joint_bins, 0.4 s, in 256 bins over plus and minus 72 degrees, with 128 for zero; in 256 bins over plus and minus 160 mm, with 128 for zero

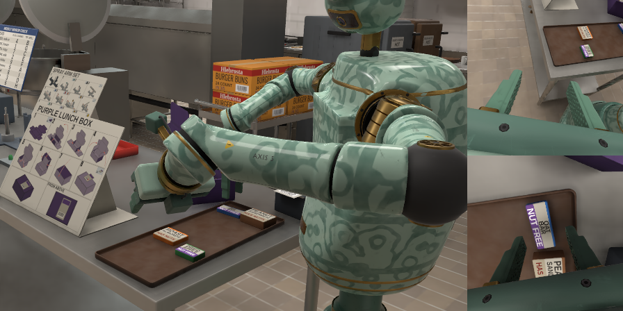R joints 55 83 -76 133 96 -89 116, 291 -348 970, 0 0 -100, -61 -79 0, 53. L joints 113 82 -109 114 141 -56 -32, 444 273 1173, 33 -70 -63, -91 -42 -1, 60. Torso joints 417. Base. Camera 360 1103 1498, -4 -96 -28, -100 3 4

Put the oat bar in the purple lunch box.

126 125 127 126 124 130 130 124 128 128 128 128 128 128 128 140 128 128 128 128
